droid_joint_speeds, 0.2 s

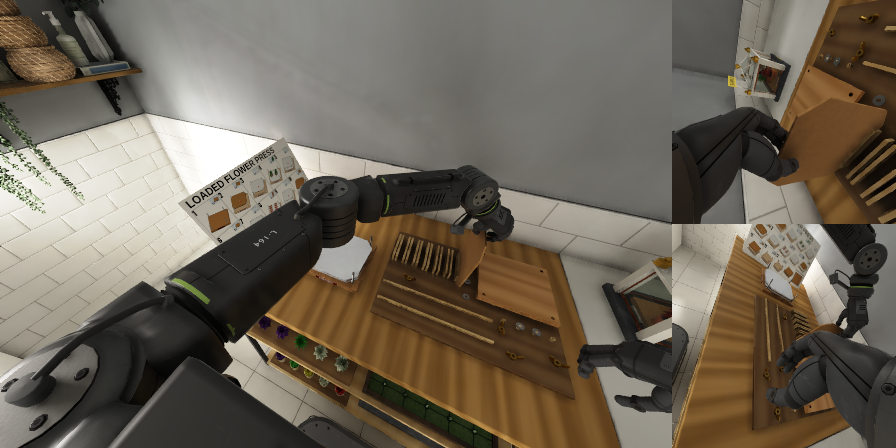R joints 117 95 -120 127 104 -56 -31, 382 -301 985, 0 0 -100, 54 84 0, 30, tips 13 18 105, 19 61 105, 5 60 106, -9 34 55, -18 33 50. L joints 86 -2 -90 50 89 -44 -49, 657 -131 987, 49 5 -87, -1 100 5, 16, tips 13 -25 104, 20 -53 106, 5 -54 105, -9 -34 56, -18 -33 50. Torso joints 725. Base. Head 26 43. Camera 128 34 1401, 66 32 -68, 44 -90 0

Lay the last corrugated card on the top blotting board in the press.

[0.00, 0.00, 0.00, 0.00, 0.00, 0.00, 0.00, 0.63, 0.000, 0.000, 0.000, 0.000, 0.000, 0.000, 0.000, 0.000, 0.000, 0.000, 0.000, 0.000, 0.000, 0.000, 0.000, 0.00, 0.00, 0.00, 0.00, 0.00, 0.00, 0.00, 0.82, 0.001, -0.006, -0.002, 0.000, 0.015, 0.000, 0.000, 0.012, 0.000, 0.000, 0.000, 0.000, 0.000, 0.000, 0.000, 0.000, 0.000, 0.000, 0.00, 0.00, 0.00]
